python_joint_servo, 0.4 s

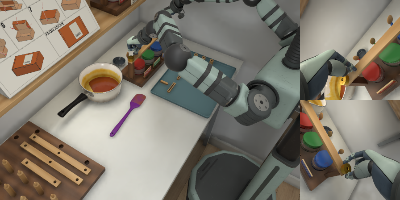R joints 123 1 25 58 12 -32 -29, 686 -74 151, -1 0 -100, 90 43 -1, 4, tips -1 28 105, 26 50 105, 5 38 57, -8 35 51. L joints 116 21 67 71 66 5 -31, 650 166 144, 1 0 -100, -99 -16 -1, 0, tips 7 -44 101, 15 -35 102, 6 -37 55, -8 -35 50. Torso joints 696. Base. Camera -48 888 971, 42 -50 -76, -74 -67 3
right.servo_j([2.153, 0.025, 0.439, 1.007, 0.204, -0.554, -0.500])
right.gripper.move(0.004)
right.move_thumb(-0.001, 0.028, 0.105)
right.move_index(0.026, 0.050, 0.105)
right.move_middle(0.005, 0.038, 0.057)
right.move_ring(-0.008, 0.035, 0.051)
left.servo_j([2.020, 0.372, 1.176, 1.241, 1.151, 0.094, -0.537])
left.gripper.move(0.000)
left.move_thumb(0.007, -0.044, 0.101)
left.move_index(0.015, -0.035, 0.102)
left.move_middle(0.006, -0.037, 0.055)
left.move_ring(-0.008, -0.035, 0.050)
torso.move(0.696)
base.move(0.000, 0.000, 0.000)

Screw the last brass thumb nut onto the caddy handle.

right.servo_j([2.150, 0.023, 0.439, 1.000, 0.203, -0.558, -0.500])
right.gripper.move(0.000)
right.move_thumb(0.010, 0.033, 0.104)
right.move_index(0.019, 0.045, 0.102)
right.move_middle(0.005, 0.038, 0.058)
right.move_ring(-0.008, 0.035, 0.052)
left.servo_j([2.014, 0.374, 1.173, 1.241, 1.149, 0.095, -0.539])
left.move_thumb(0.014, -0.051, 0.099)
left.move_index(0.017, -0.028, 0.099)
left.move_middle(0.006, -0.036, 0.059)
left.move_ring(-0.008, -0.034, 0.053)
